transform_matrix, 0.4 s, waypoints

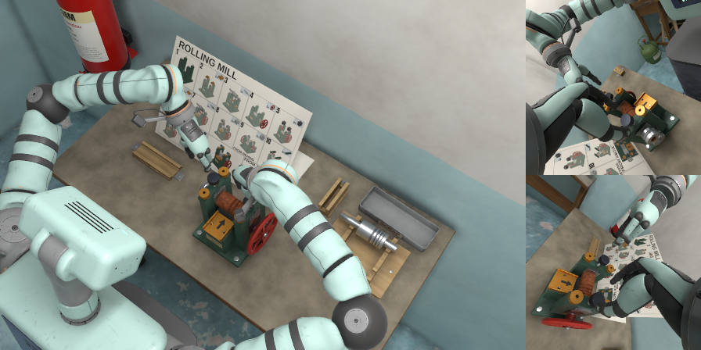R 460 -56 249, -1 -1 -100, 39 92 -1, 24, tips 12 14 104, 13 65 105, 5 37 62. L 456 71 266, 0 0 -100, 14 99 0, 24, tips 12 -14 105, 13 -65 105, 5 -37 62. Base. Camera 16 -444 1335, 40 31 -86, 60 -80 -1
right matrix: -0.922 0.386 -0.008 0.460 0.386 0.922 -0.007 -0.056 0.005 -0.010 -1.000 0.249; gripper: 0.024; thumb: 0.012 0.014 0.104; index: 0.013 0.065 0.105; middle: 0.005 0.037 0.062
left matrix: -0.990 0.142 -0.002 0.456 0.142 0.990 -0.003 0.071 0.001 -0.003 -1.000 0.266; gripper: 0.024; thumb: 0.012 -0.014 0.105; index: 0.013 -0.065 0.105; middle: 0.005 -0.037 0.062
base: 0.000 0.000 0.000

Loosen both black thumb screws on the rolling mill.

right matrix: -0.930 0.368 -0.003 0.462 0.368 0.930 -0.002 -0.048 0.002 -0.003 -1.000 0.244; gripper: 0.025
left matrix: -0.932 0.362 0.002 0.462 0.362 0.932 -0.004 0.056 -0.003 -0.003 -1.000 0.245
